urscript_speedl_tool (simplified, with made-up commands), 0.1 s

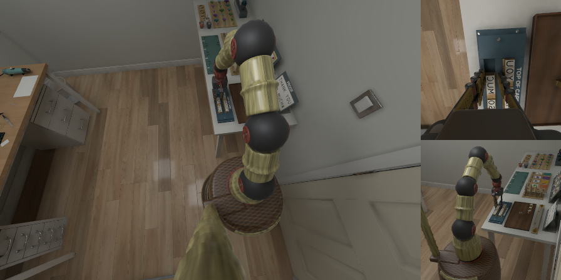R 59 827 654, 0 100 1, 99 0 13, 31. Base. Camera 869, 0 93 37, 100 0 0

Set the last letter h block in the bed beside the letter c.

speedl(in_tool([-0.009, 0.064, -0.093, 0.00, -0.01, -0.04]), a=5)
rq_move(194)
set_base([0.000, 0.000, 0.00])
